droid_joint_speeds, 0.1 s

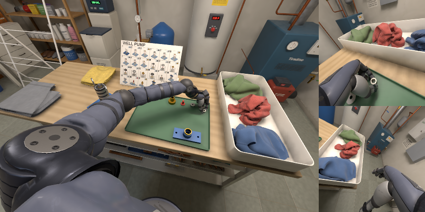R joints -21 123 22 116 89 -47 49, 516 -325 274, 0 0 -100, 100 0 0, 96, tips 15 -12 123, 21 106 124, 4 106 125, -13 107 122, -28 104 102. L joints 58 31 -64 68 72 -46 18, 668 120 21, -11 -36 -93, -96 28 0, 6, tips 15 -31 124, 16 -61 125, 7 -43 71, -10 -40 63, -21 -39 56. Torso joints 713. Base. Head 36 47. Camera 115 47 585, 55 40 -73, 59 -81 0

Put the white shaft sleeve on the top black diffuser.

[0.01, 0.00, 0.00, 0.01, 0.00, 0.00, 0.00, 0.00, 0.000, 0.000, 0.000, 0.000, 0.000, 0.000, 0.000, 0.000, 0.000, 0.000, 0.000, 0.000, 0.000, 0.000, 0.000, 0.13, 0.14, 0.05, 0.32, -0.13, -0.23, 0.36, 1.00, 0.000, 0.000, 0.000, 0.000, 0.000, 0.000, 0.000, 0.000, 0.000, 0.000, 0.000, 0.000, -0.009, -0.003, 0.003, 0.000, 0.000, 0.000, 0.00, 0.00, 0.00]
